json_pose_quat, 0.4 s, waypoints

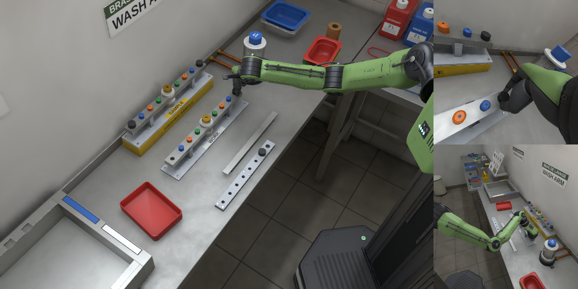R 492 -545 77, 6 0 -100, -4 -100 0, 11, tips 11 27 124, 16 63 125, 7 44 66, -10 41 58. Base. Camera 736 567 1183, -10 -61 -79, -99 14 1
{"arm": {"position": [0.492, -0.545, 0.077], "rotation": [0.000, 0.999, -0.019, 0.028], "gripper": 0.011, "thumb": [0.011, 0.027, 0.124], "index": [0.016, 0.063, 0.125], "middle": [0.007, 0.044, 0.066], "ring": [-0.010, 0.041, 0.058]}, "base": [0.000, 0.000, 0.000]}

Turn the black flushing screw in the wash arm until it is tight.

{"arm": {"position": [0.491, -0.545, 0.077], "rotation": [0.007, 0.992, -0.086, 0.091], "gripper": 0.000, "thumb": [0.020, 0.047, 0.118], "index": [0.018, 0.045, 0.118], "middle": [0.007, 0.044, 0.063], "ring": [-0.010, 0.042, 0.056]}}
